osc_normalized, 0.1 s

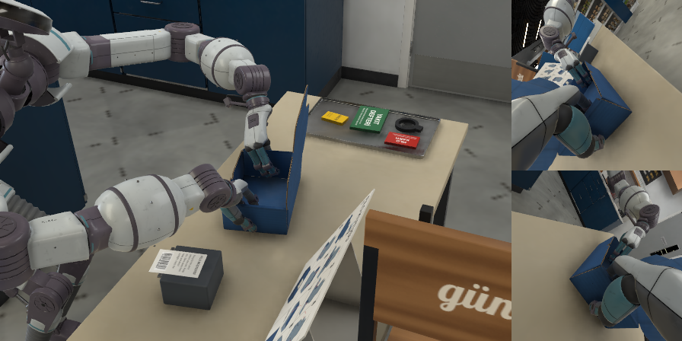R 792 -114 28, 43 11 -89, -13 99 6, 2, tips 24 46 151, 34 69 154, 6 68 153. L 794 124 35, 42 -4 -91, 0 100 -4, 18, tips 21 -39 152, 29 -78 154, 6 -76 154. Base. Camera 1119 -1366 1084, -20 80 -57, 98 21 -4

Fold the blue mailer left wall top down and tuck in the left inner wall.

[0.000, 0.000, 0.006, 0.000, 0.000, 0.000, 1.00, 0.000, 0.000, 0.000, 0.000, 0.000, 0.000, 0.000, 0.000, 0.000, -0.003, 0.007, -0.001, 0.000, 0.000, 0.000, 1.00, -0.001, -0.014, -0.001, 0.003, 0.007, -0.001, 0.005, 0.013, 0.000, 0.000, 0.000, 0.000]
